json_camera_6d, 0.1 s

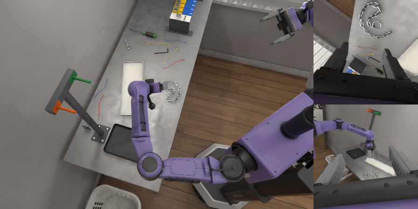R 463 -303 879, -90 43 -9, -43 -90 -1, 94. L 13 -89 1125, 45 -12 88, -88 7 46, 71. Base. Camera 1166, -3 -42 -91
{"right": {"position": [0.463, -0.303, 0.879], "rotation": [0.082, -0.031, -0.996, -0.431, -0.902, -0.008], "gripper": 0.094}, "left": {"position": [0.013, -0.089, 1.125], "rotation": [0.119, 0.990, 0.070, -0.885, 0.074, 0.461], "gripper": 0.071}, "base": [0.000, 0.000, 0.000]}

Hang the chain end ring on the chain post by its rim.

{"right": {"position": [0.463, -0.303, 0.879], "rotation": [0.083, -0.031, -0.996, -0.432, -0.902, -0.008], "gripper": 0.094}, "left": {"position": [0.019, -0.092, 1.152], "rotation": [-0.109, 0.988, 0.110, -0.892, -0.146, 0.429], "gripper": 0.071}, "base": [0.000, 0.000, 0.000]}
